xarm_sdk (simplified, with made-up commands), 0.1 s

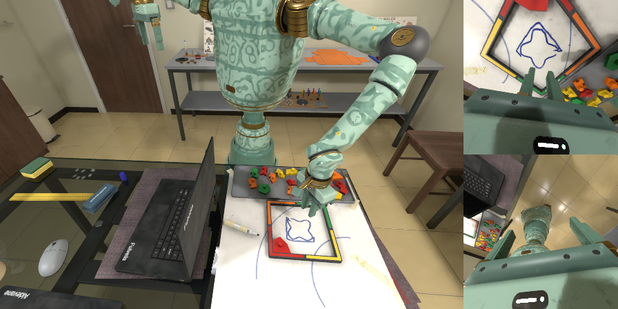R 386 -143 1207, 0 0 -100, 0 -100 0, 110. L 287 527 826, 1 1 -100, -30 -96 -1, 24. Base. Camera 734 708 1390, -49 -60 -63, -76 65 -3
right.set_servo_cartesian([386.2, -143.4, 1207.0, 180.0, 0.0, 0.0])
right.set_gripper_position(850)
left.set_servo_cartesian([287.5, 527.0, 825.5, -179.3, -0.3, -17.2])
left.set_gripper_position(184)
base.move(0.0, 0.0, 0.0)

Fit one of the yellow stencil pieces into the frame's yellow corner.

right.set_servo_cartesian([386.1, -143.7, 1207.1, 180.0, 0.0, 0.0])
left.set_servo_cartesian([217.9, 526.7, 825.1, -180.0, -0.1, -18.2])
base.move(0.2, -0.1, 0.0)
